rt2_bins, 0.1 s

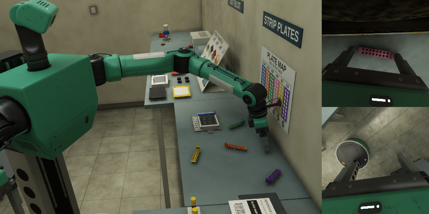R 351 -467 250, 0 0 -100, 0 -100 0, 110. L 771 361 22, 23 7 -97, 23 -97 -1, 104. Base. Camera 855 -670 694, -41 79 -45, 90 42 -9

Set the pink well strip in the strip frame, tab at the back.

0 128 128 128 128 128 128 0 128 128 128 128 128 128 72 128 128 128
